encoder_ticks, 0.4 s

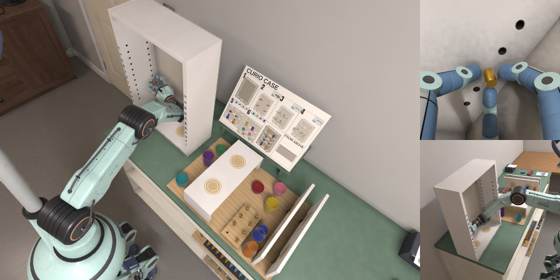R joints -13 61 65 107 71 -48, 647 388 162, 22 98 0, 98 -22 0, 24, tips 0 -20 146, 17 10 147, -18 10 146. Torso joints 264. Base. Camera 57 -450 1071, 46 34 -82, 67 -74 7
1902,2740,2793,3271,2857,1500,24,0,-20,146,17,10,147,-18,10,146,264,0,0,2048

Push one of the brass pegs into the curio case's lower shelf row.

1930,2670,2958,3278,2906,1411,27,0,-22,147,18,10,147,-18,10,146,264,0,0,2048
